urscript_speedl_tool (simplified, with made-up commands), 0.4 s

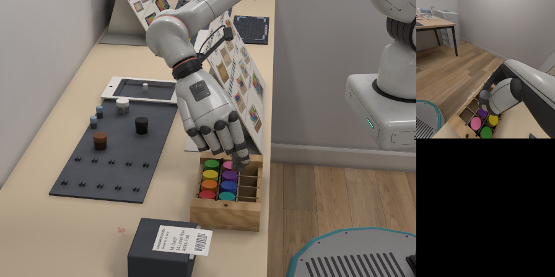R 86 736 1267, 42 91 7, 22 -3 -98, 14, tips 22 42 176, 22 90 178, 10 64 89, -15 61 79, -31 60 72. Base. Camera 859, 1 49 87, 100 -2 0

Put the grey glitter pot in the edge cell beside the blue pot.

speedl(in_tool([0.004, 0.051, 0.050, 0.03, 0.01, -0.08]), a=5)
rq_move(255)
set_thumb([0.000, 0.000, 0.000])
set_index([0.000, 0.000, 0.000])
set_middle([0.000, 0.000, 0.000])
set_ring([0.000, 0.000, 0.000])
set_little([0.000, 0.000, 0.000])
set_base([0.000, 0.000, 0.000])
